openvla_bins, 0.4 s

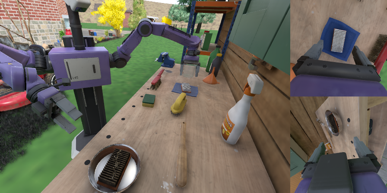R -235 85 422, 74 67 2, -53 56 64, 94. L 302 -153 896, -10 98 14, -99 -12 11, 94. Camera 1293, 5 -86 -50

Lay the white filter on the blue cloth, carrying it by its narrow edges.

128 128 128 128 128 128 255 129 120 127 128 128 128 255
